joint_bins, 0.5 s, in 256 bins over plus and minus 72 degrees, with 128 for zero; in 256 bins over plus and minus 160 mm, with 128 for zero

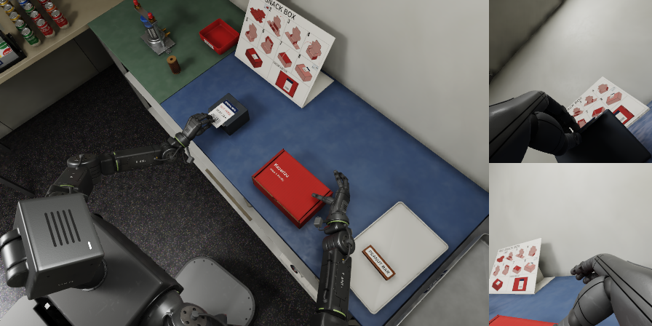R joints 36 55 -55 84 8 11 110, 616 -231 986, 36 82 -44, 92 -22 34, 81, tips 13 -11 103, 18 89 104, 4 89 106, -10 90 102, -24 88 86. L joints 25 48 -57 81 -98 -39 154, 612 268 925, 87 -17 -47, -46 9 -88, 0, tips 13 -35 104, 18 -47 106, 3 -48 105, -11 -46 103, -23 -44 91. Torso joints 800. Base. Camera 223 -360 1979, 27 35 -90, 61 -78 -12

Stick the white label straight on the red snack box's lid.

128 128 128 128 128 128 128 255 128 128 128 128 128 128 128 128 128 128 128 128 128 128 128 128 130 130 132 131 130 125 0 128 123 126 128 132 126 128 130 127 128 129 128 128 128 128 128 128 128 128
